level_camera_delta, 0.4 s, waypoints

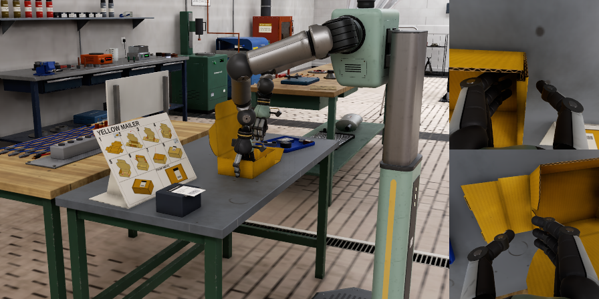R 161 547 2442, -11 99 -13, -48 -17 -86, 31, tips 0 -26 145, 23 21 147, 0 22 147, -23 25 146. L 69 634 2164, -8 100 4, -48 -1 -88, 42, tips 0 30 145, 23 -33 147, 0 -29 147, -23 -29 147. Base. Camera 661, 0 24 97, 100 0 0

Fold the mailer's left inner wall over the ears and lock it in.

R497553496501500499498t500501500i500501500m500499500r500499500 L499499504497499498508t500505500i500500499m500496500r500495500 B499500500
